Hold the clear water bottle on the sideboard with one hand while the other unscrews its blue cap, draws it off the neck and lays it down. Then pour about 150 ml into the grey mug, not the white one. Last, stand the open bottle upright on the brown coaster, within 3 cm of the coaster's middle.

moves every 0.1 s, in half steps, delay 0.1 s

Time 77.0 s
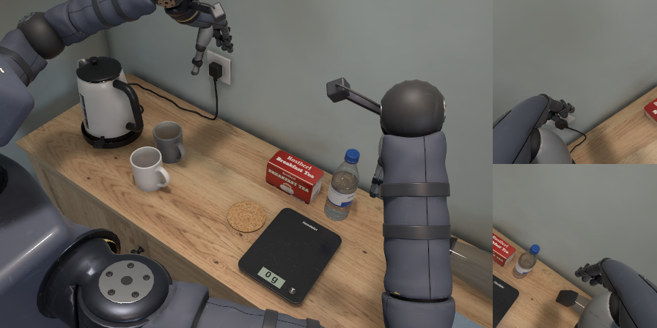C546 R561629373500600500559500581096t515488623i521606624m504606625r487607622l472604602e545631291 L484637463500600500441500419096t515512623i521394624m504394625r487393622l472396602e397622456

hold
Lm500502500
Li498500500m500519499r500511501l500502501
Li496500500m500544485r500542494l502524507
Li495500500m501555462r502563467l506554496
Lm502540457r503550448l507560468
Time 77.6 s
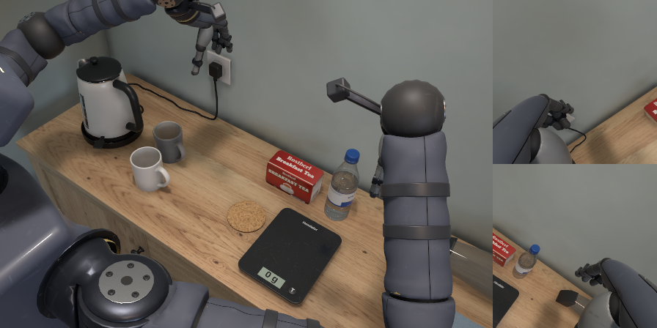C546 R561629373500600500559500581096t515488623i521606624m504606625r487607622l472604602e545631291 L484637463500600500441500419080t515512623i517394624m504440608r488438613l474424609e397622457

Li498500500m502517470l505538455
Lm501504488l501511465
Lm500501494l500500486
Lt500499500i500501500m500500495r500499495l500499494
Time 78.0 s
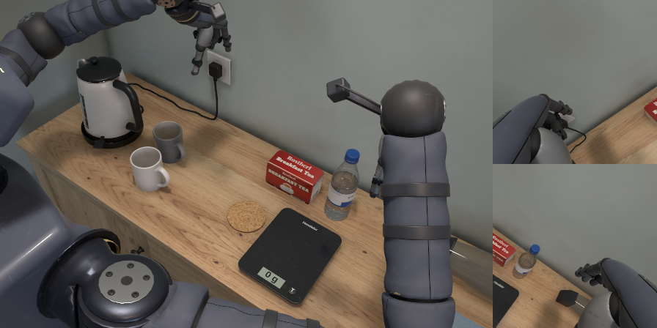C546 R561629373500600500559500581096t515488623i521606624m504606625r487607622l472604602e545631291 L484637463500600500441500419071t515512623i515395624m506457578r490461571l478462563e397622457

R501504502503500503500 L500500498498500500500t500491501i500509501
R504512509508502508500 L500500492497502497500t500486501i500512501
R510526517515502514500 L502500484495504495500t500485501i500515501
R515538524522504520500 L503500478493504494500t500487500i500514500
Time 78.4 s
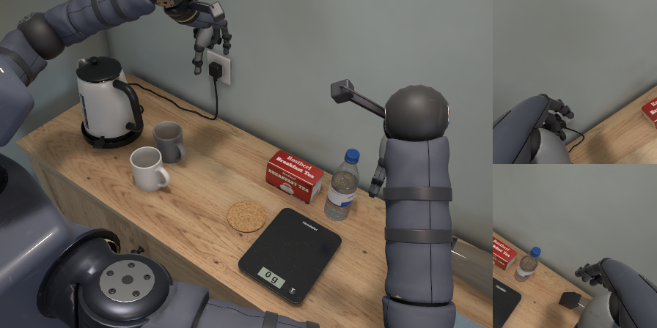C546 R561632375494600506559499580096t515488623i521606624m504606625r487607622l472604602e544632288 L484637461502600498440499420052t515499624i515408625m506457574r490460566l479461560e396622457

R516546528525504523500 L504502474489504493500t500487500i500513500
R518548529527506525500 L507502473488506491500t500497500i500502500
R517548531529506525500 L505502472490506491500t501484499i501514499m500500498r500500498l500499498
R517548531529504525500 L505502472490506491500t500497500i500504500m500499500r499500500l500499500
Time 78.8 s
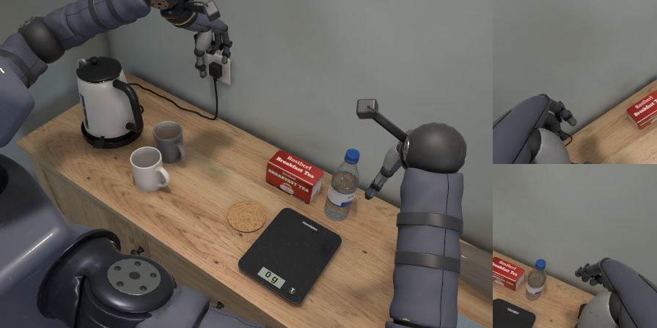C546 R565642383477594526563494577096t515488623i521606624m504606625r487607622l472604602e542635282 L486637455507599490437497423034t516487624i516420625m506456574r490460566l478461559e396625457

R517550531529504525500 L505502472490504491500t499497500m500500501r500500501
R517550531527506525500 L505502472490504491500t499502500m500500501r500500501
R517550533526504527500 L505500472490506491500
R516550535529504525500 L504502474488506491500
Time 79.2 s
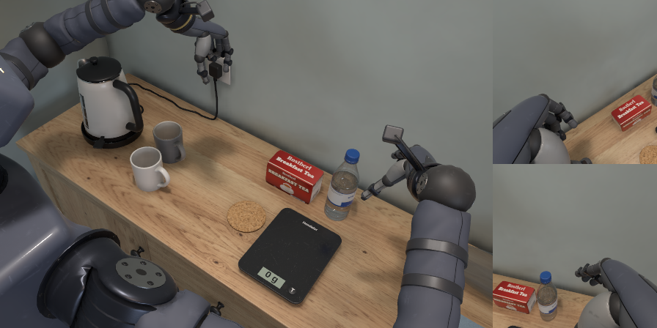C546 R567651389463582543566492574096t515488623i521606624m504606625r487607622l472604602e540638279 L487637450513598483434496425029t515484624i516423625m506456574r490460566l478460560e395628457

R517552533529506525500 L504502474488506491500
R515552530527506525500 L505502472490506491500
R515550532527506525500 L505502472490504491500
R515552532529506525500 L504502474490504491500
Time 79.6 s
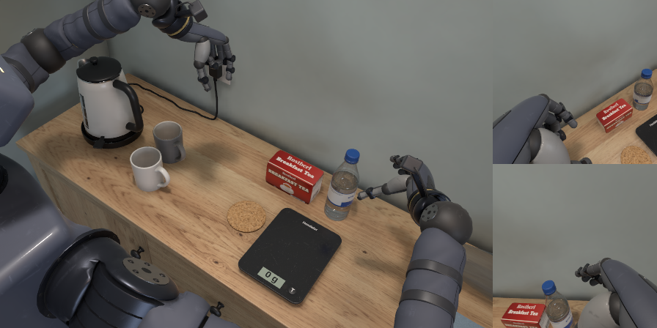C546 R571663398449560561571490569096t515488623i521606624m504606625r487607622l472604602e540648282 L488637443519595474431494428029t515484624i516422625m506456574r490460566l478460560e395632457

R515552532529504525500 L504502474490506491500
R514552534527504525500 L504502474490506491500
R514552534527506525500e481574545 L505502472488506491500
R514554534526506527500e475576552 L505502472488506491500
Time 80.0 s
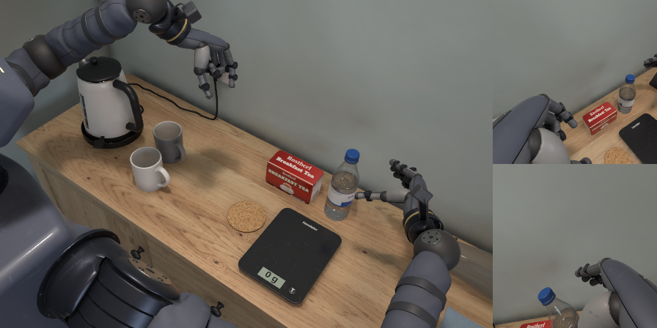C546 R574673406442535574576490564096t515488623i521606624m504606625r487607622l472604602e536664290 L490638436524591465427493432029t515484624i516422625m506456574r490460566l478460560e394636457

R509554531526504527500e470578557 L505502472490504491500
R501558529529504525500e462576557 L505502472489504493500
R494558525525504523500 L505502472490506491500
R489560520520504519500 L505502472490506491500
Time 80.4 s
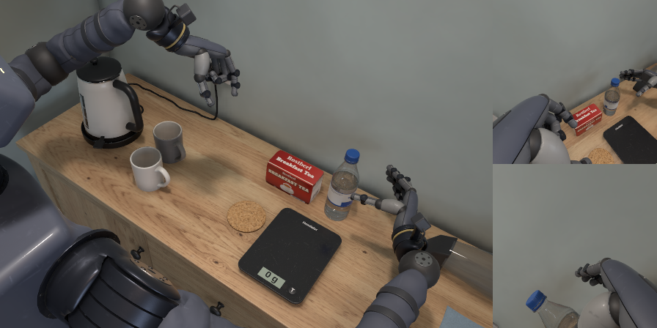C546 R575685412440508580579492560096t515488623i521606624m504606625r487607622l472604602e529679303 L491638430528586457424492435029t515484624i516422625m506456574r490460566l478460560e394640457

R488554518514504511500 L504502474490506491500
R488546516505502505500 L503500478491504494500
R491532512501500502500 L502502484493504494500
R494518507 L502500490
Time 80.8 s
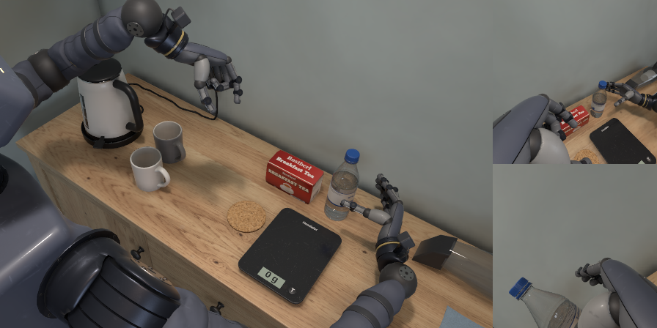C546 R572695416441500581581493559096t515488623i521606624m504606625r487607622l472604602e524686310 L492638425531582451422492438029t515484624i516422625m506456574r490460566l478460560e394644456

L501502496
hold
R500500500
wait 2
R494500507
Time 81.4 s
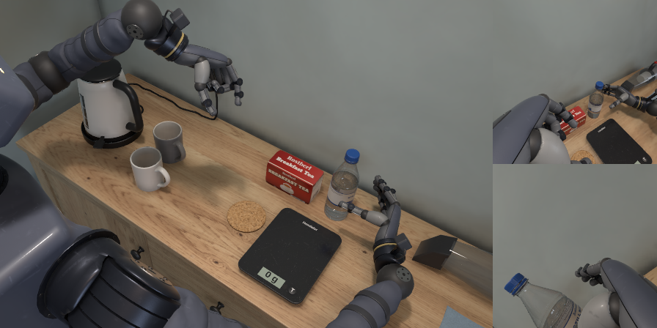C546 R572696416441500581581493559096t515488623i521606624m504606625r487607622l472604602e523686310 L492639425531581450421492439029t515484624i516422625m506456574r490460566l478460560e394644456

R486502515
R477504529
R465508543t500501500i500499500m500499500r500499500l500499500
R459506552t500509501i500491501m500491500r500491500l500493504
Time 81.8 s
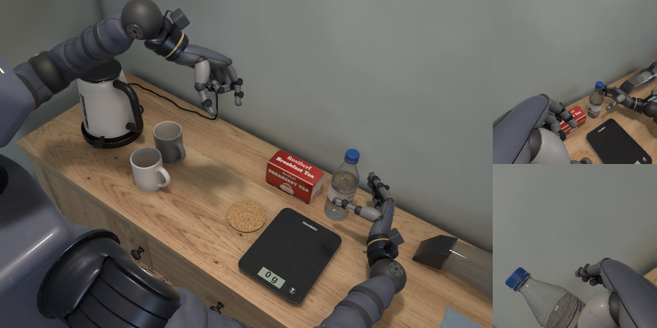C546 R568696421441500581581493559096t515488623i521606624m504606625r487607622l472604602e522687312 L492639425531581450421492439029t515484624i516422625m506456574r490460566l478460560e394644456

R461506552t500512501i500487501m500488500r500488500l500492504
R469504544t500515501i500486501m500488500r500488500
R476502531t500513500i500488500m500488500r500488500l501493503e496500516
R485502519t500512500i500489500m500488500r500488500l500492503
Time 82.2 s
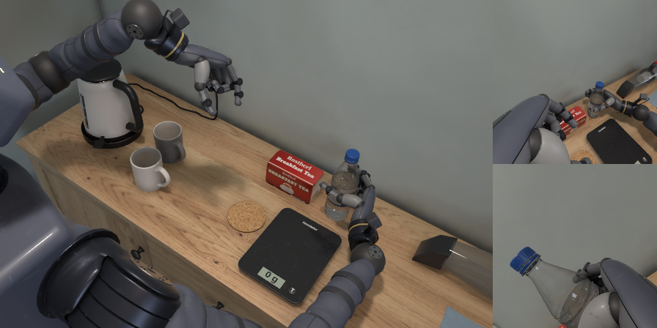C546 R561698431441500581581493559074t515503624i521590626m504593625r488593622l472596606e519690318 L492639425531581450421492439029t515484624i516422625m506456574r490460566l478460560e394644456

R493500511t500513500i500489500m500488500r500488500l500485502
R497500505t500512500i500488500m500488500r500488500l500485501
Rt500497500i500488500m500488500r500488500l500489500
Ri500500499m500488500r500488500l500488500
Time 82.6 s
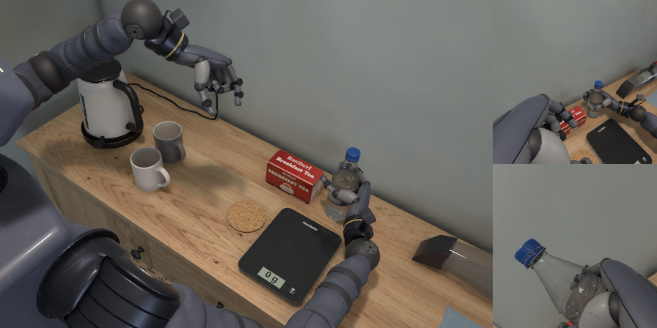C546 R559698433441500581581493559046t515516625i521576626m504577625r488577622l473579609e519690319 L492639425531581450421492439029t515484624i516422625m506456574r490460566l478460560e394644456

Ri500503500m500495500r500495500l500495500
Rm500495500r500495500l500495500
Rm500495500r500495500l500500499
Rm500495500r500495500
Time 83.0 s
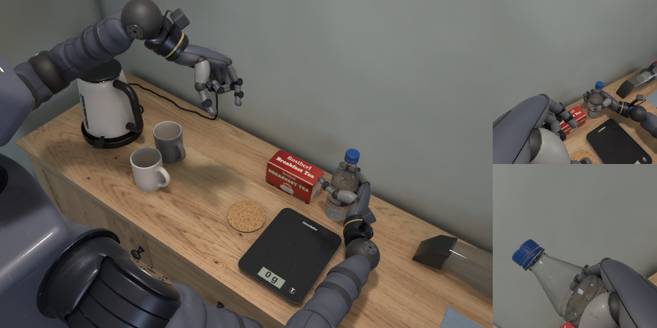C546 R559698433441500581581493559049t515508624i521578626m504567626r488567622l472571609e519690319 L492639425531581450421492439029t515484624i516422625m506456574r490460566l478460560e394644456

Rt500501500m500495500r500494500l500501500
Rm500495500r500495500
Rm500495500r500494500
Rm500494500r500494500
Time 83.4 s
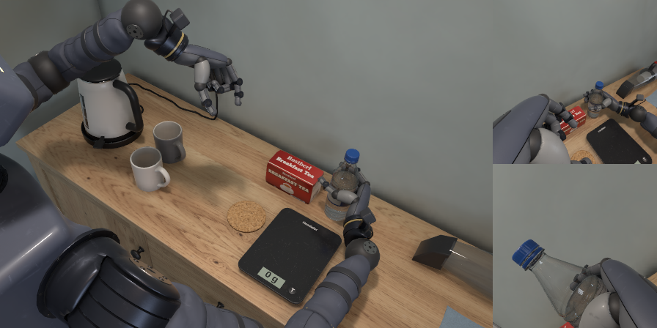C546 R559698433441500581581493559046t515509624i521578626m504561626r488561622l472572609e519690319 L492639425531581450421492439029t515484624i516422625m506456574r490460566l478460560e394644456

Rm500494500r500494500
Rm500494500r500499500
Rm500494500
Rt500512500i500495500m500498499r500504499
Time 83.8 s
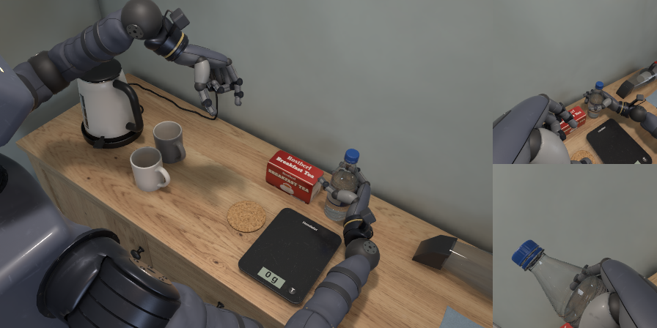C546 R559698433441500581581493559042t515508624i521578626m504553626r487557622l472572609e519690319 L492639425531581450421492439029t515484624i516422625m506456574r490460566l478460560e394644456

Rt501526497i500488498m500497497l500499500
Rt502537492i499483496m501493495l500498500
Rt502532491i499485496m501490494r500497499
Rt501529491i500484496m501485494l501497500
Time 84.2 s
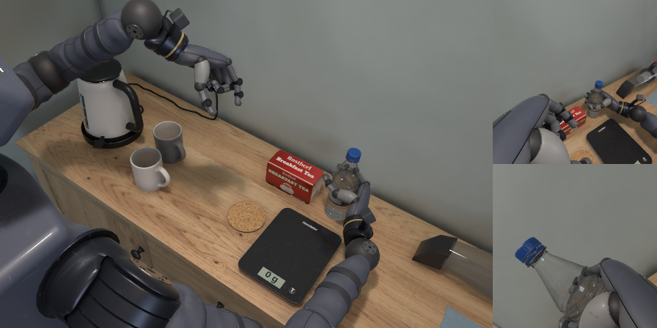C546 R559698433441500581581493559017t517527622i520566623m505552623r487560621l472571609e519690319 L492639425531581450421492439029t515484624i516422625m506456574r490460566l478460560e394644456

Rt500523494i500488498l501497500
Rt500520495r501497499l500496500
Rm502488494l500498500
R499498498 L501500496498500500500
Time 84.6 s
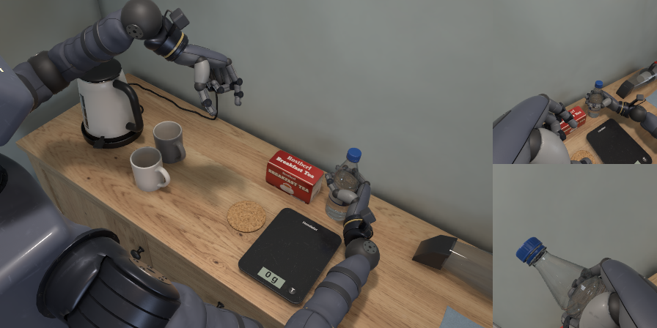C546 R559698433441500581581493559013t516528622i521563623m503549623r488556620l473567609e519690319 L492639425531581450421492439029t515484624i516422625m506456574r490460566l478460560e394644456

R497490497 L502500484495502497500
R487478495 L505502468490506491500
R466464488500502500500 L510506449481508485500
R440460477500504500500t501522493l500498500 L509516438476512480500
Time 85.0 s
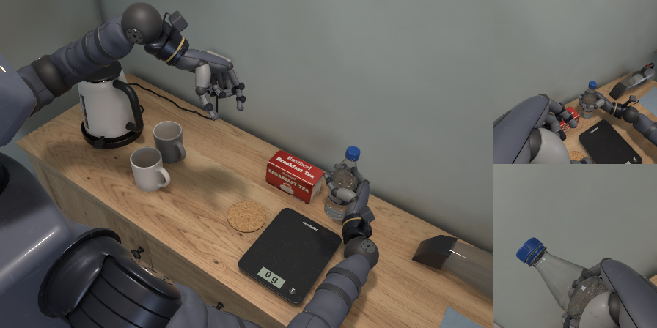C546 R557695432441500581581493558013t515528622i520563623m503549623r488556620l473567609e519690317 L493639420533577445419492441029t515484624i516422625m506456574r490460566l478460560e395646455

R417470470500504498500 L506536448475514477500e479570483
R404484465500504498500 L504558466473514477500e467584476
R398492463500504500500 L502576484472512479500
R398496463500504500500 L501584494474512479500
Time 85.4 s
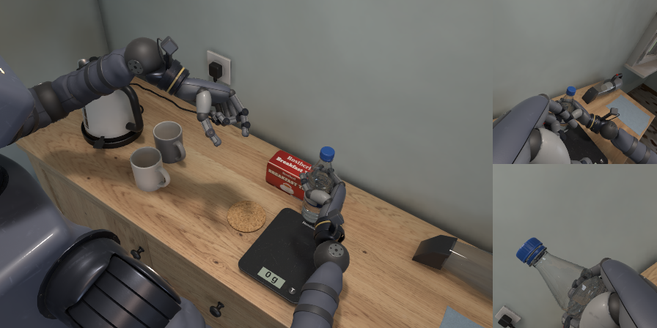C546 R539690425445500583583493555012t515528621i520562623m503549623r488555620l472566609e515693301 L495648409537558428413495451029t515484624i516422625m506456574r490460566l478460560e391661451

R398496463 L501580496476512480500
R398496463500502500500 L499566496479510483500
R398498463500504500500 L499542496488506489500
R398500461 L500520498495502495500
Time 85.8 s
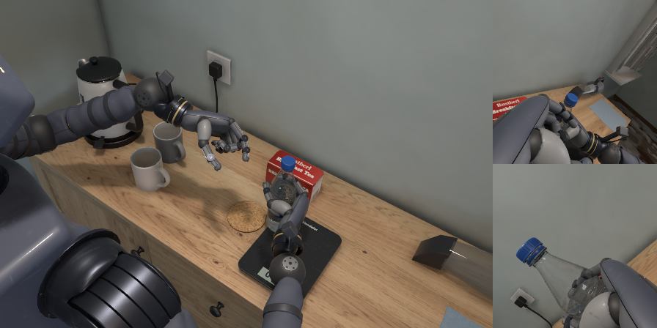C546 R515690417448500585585493552012t515528621i520562623m503549623r488555620l472566609e506694285 L495663408538540416409500459029t515484624i516422625m506456574r490460566l478460560e382680441

R400504464500502500500
R407508466500504500500e428520464
R428510475e428520475 L498500500
R453508483e450510484 L498500500
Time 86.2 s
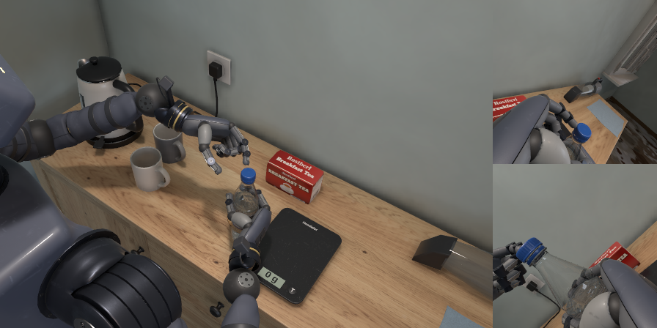C546 R497692410450500587586494550012t515528621i520562623m503549623r488555620l472566609e496697278 L496664408538539416409501459029t515484624i516422625m506456574r490460566l478460560e382680441

R477504492500500498500t500521494m502490495l500498500e481502491
hold
R500498500
hold
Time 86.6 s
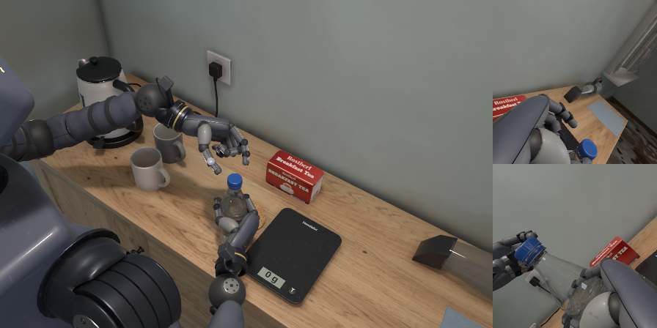C546 R493693408450500587587493550012t515528621i521561623m507549623r488555620l473567609e489699276 L496664408538539416409500459029t515484624i516422625m506456574r490460566l478460560e382680441

Ri500495499m498490496l499497499
hold
hold
L499498498
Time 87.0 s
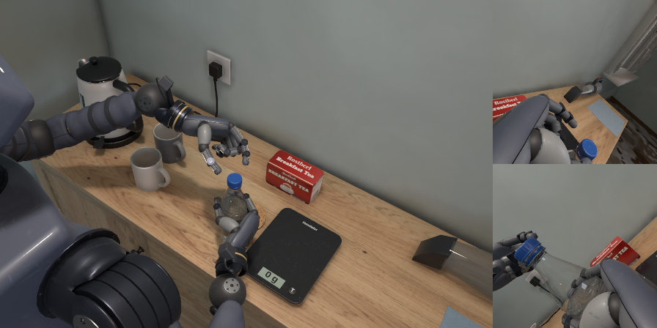C546 R493692408450499587586493550012t515528621i521562623m506549624r488555620l473566609e489699276 L496664408538539416409501459029t515484624i516422625m506456574r490460566l478460560e382680441

hold
hold
Rt502521494m499489494
L502504492
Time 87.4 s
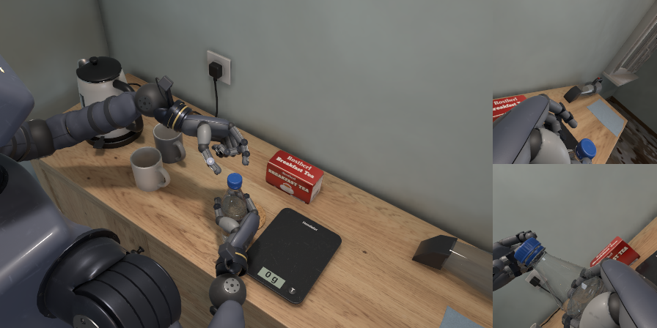C546 R493692408450499587586493550012t515528621i521562623m505549624r488555620l473566609e489699276 L495664408538539416409501459029t515484624i516422625m506456574r490460566l478460560e382680441

L504508484
L506512475
L509514469t500496500i499504500
L509514471t500495500
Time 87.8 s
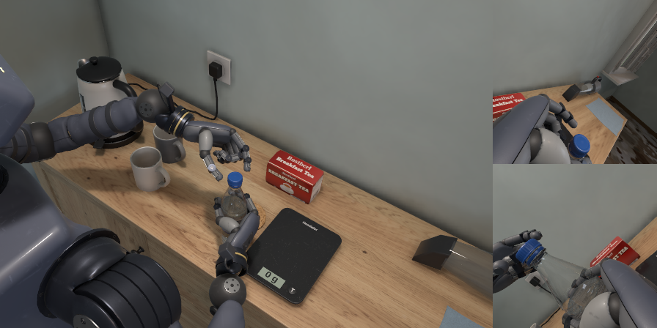C546 R493692408450499587586493550012t515528621i521562623m503548623r488555620l472565608e489699276 L497666403538539416409501459028t515483624i515423625m506456574r490460566l478460560e383682439

L508510475t500495500i500505500
L506506483t500496500i500505500
L504504491t500496500i500505500
L501502494i500505500
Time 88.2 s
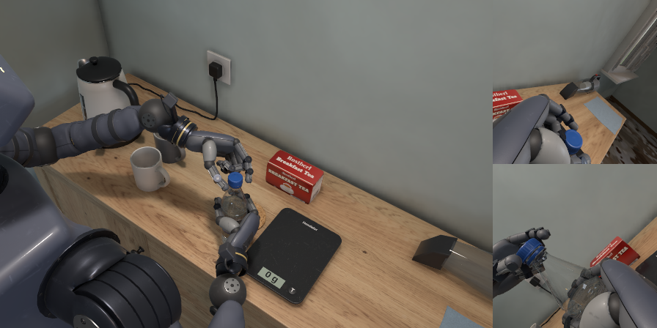C546 R493692408450499587586493550012t515528621i521562623m503548623r488555620l472565608e489699276 L498668399538539416409501459019t515477624i515429625m506456574r490460566l478460560e384683438

L501502494t500496500i500505500
Lt500496500i500505500
L501502496t500496500i500505500
L501502496t500496500i500505500
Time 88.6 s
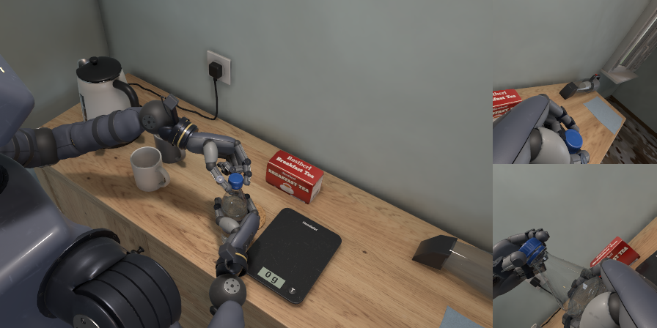C546 R493692408450499587587493550012t515528621i521562623m503548623r488555620l472565608e488699276 L499668399538539416409501459012t515473624i515434626m506457573r490460566l478460560e385684437

L501502496t500496500i500501500
L501502496t500496500
L499502494t500493498i501510497m500500501r500500499
L499502494t502475491i505528489m500500498r500500497l501500498
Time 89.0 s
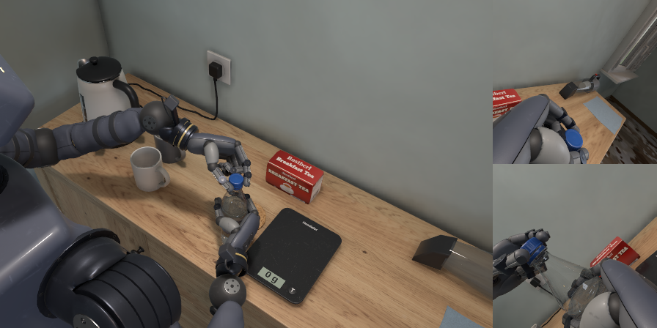C546 R493692408450499587587493550012t514528621i521562623m503548623r488555620l472565608e487699276 L499669398538539416409501459009t515470624i515436625m506457573r490460566l478460560e385684437

Rt502520495m502491496l501498500 L501502494t505461480i509541477m500500497
Lt506457476i510542474m500500497r500500497l501500497
L501502496t505457476i509539476m500500497r500500497
Lm500500498r500500497l500500498
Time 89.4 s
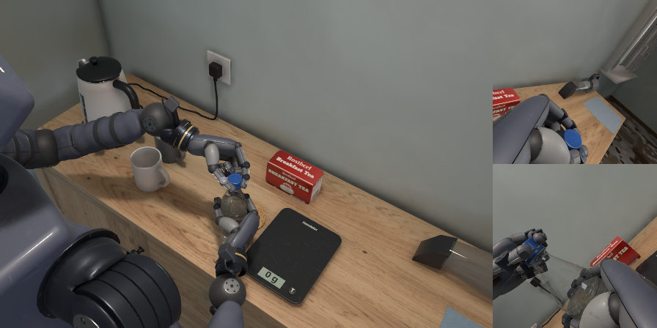C546 R493692408450499587586493550013t515528622i521562623m506549624r488555620l473566609e488699276 L499669397537539416409501460003t517467623i516442624m506455567r490460562l479460557e385684437

Lm500500498r500500497l500500498
R500498500498506500500 L500502500500494502500m500500498r500500497l500500498
R500498500498514500500 L500502500500486502500
R502498500499524498500 L498502500500476500500t504461478m500501499r500499497l500499498
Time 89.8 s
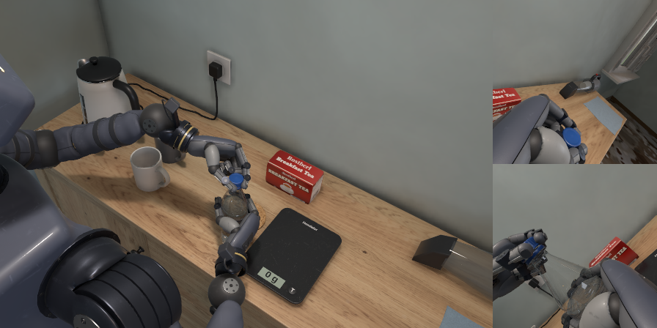C546 R493693409454499589589494546013t516528622i521562623m506549624r488555620l473565609e487700276 L499669397541539418410500456002t517465622i516442624m506453564r490460559l479460554e385685436

R502498500499532498500 L498502500500468500500
R504498501499538498500 L498500500500462500500
R506498501499540498500 L500500500500460500500i507533479r500499499l500499498
R508498500498540500500 L501500502500458500500
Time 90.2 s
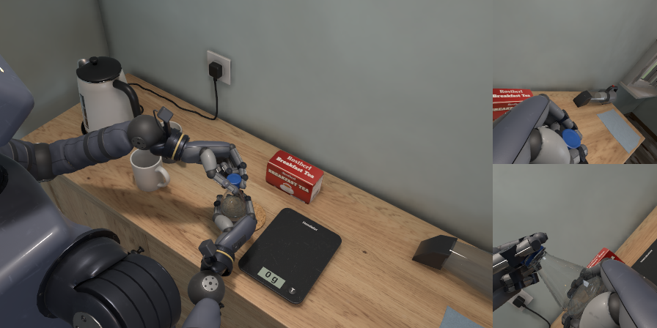C546 R495692410477499597597493523012t515528622i521561623m506548623r488555620l473565609e471704279 L500669397559539430424500436003t516468623i517448622m506452564r490459557l478459552e384692428

R508500500498540500500e425514531 L500500502500458500500t505458477i506530481r499499499e511542437
R506500499498542500500t503521495i499496499e443510532 L500500502500458500500e513534446
R504498499498542500500e459510535 L500500502502460500500t503462480i505527483m500502500r499499499e517526453
R504498499500540502500e471510536 L500498502502460499500t501468486i504521489m500502500e521526447
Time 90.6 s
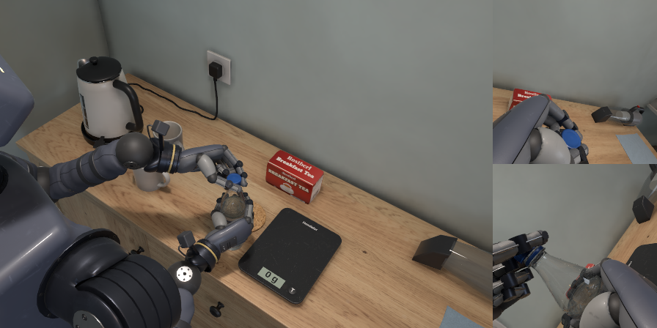C546 R498693409506500600600492494012t516527622i521561623m506548623r488555620l473565609e458706286 L501669399577539450445500416001t518467623i518448622m506453562r490458556l478458551e387699417

R506498499500538502500e479510538 L500500500500462500500t500471487i503518491r500499499
R506498499500534500500e487508536 L500500500500466500500t501466484i504521488
R504498499500528500500e498506533 L500500500500470500500t502460479i505525485
R502498500500518500500 L500500500500480500500t503458476i506529481
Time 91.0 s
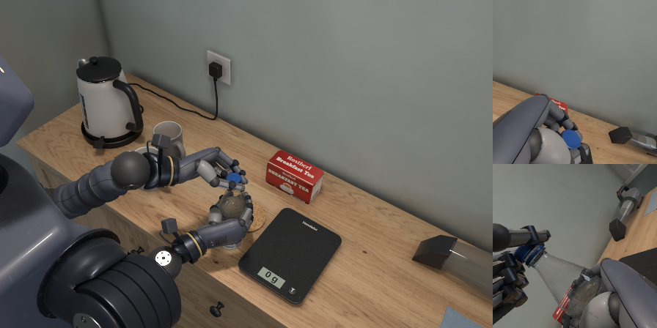C546 R500692409531500595595493469012t516528622i521561623m506548623r488555620l473565609e456708294 L501669400587539471468500405001t518467623i517449622m506453562r490457556l478458551e392704405

R502498500500508502500e510504511 L500500500500490500500t502459477i506528482
hold
hold
hold
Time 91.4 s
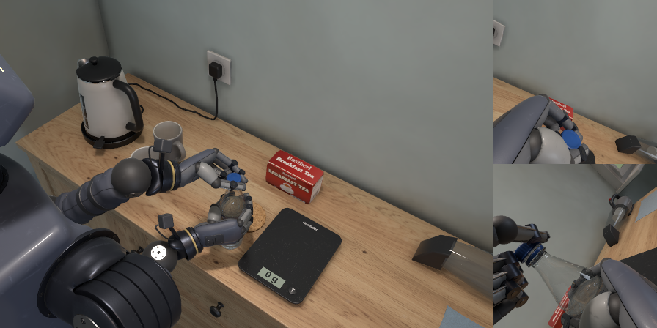C546 R501693409534500594594493466012t516528622i521561623m506548623r488555620l473565609e457709295 L501669400588539475473500404001t518467623i518449622m506453561r490457556l478458551e393704403

hold
L498500500t500477491i502515493m500501501
Lt500501500i500501500m500500501
L498500500t500501500i499499500
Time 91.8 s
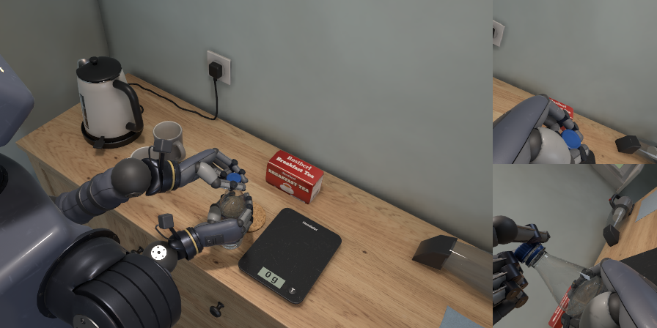C546 R501692409534500594594493466012t516528622i521561623m506548623r488555620l473565609e457709295 L501669400588539475472500404003t519469623i519449622m506453562r490457556l478458551e393704403

Lt500502500i498498500
Lt500502500i499498500
Lt499507500i499490501m500502503r500501502l500501501
Lt497515501i498478502m500503508r500502506l501503503
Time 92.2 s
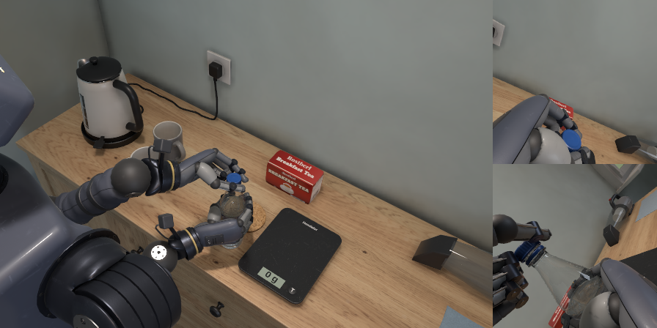C546 R501692409534500594594493466012t516528622i521562623m506548623r488555620l473565609e457709295 L501669400588539475472500404009t518473623i517443623m506454563r490457556l478459551e392704402

Lt497512501i498477502m500504507r500501504l501502505
Lt498506501i499487501m500500505r500503504l501501503
Rt501521494i500496500l501498499 Lm500499505r500501505l500500502
Lm500499506l500500502
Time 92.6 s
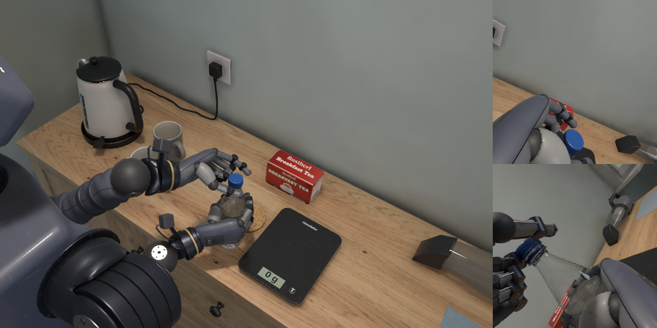C546 R501692409534500594594494466012t517528622i521562623m506548623r488555620l473564608e457709295 L501669400588539475472500404030t516484624i515423625m506456570r490461562l478461555e392704403

Lr500499504
Ri500493498l501500500 L500500500m500500506l501500502
L498500500m500500506
L496500501l500500502
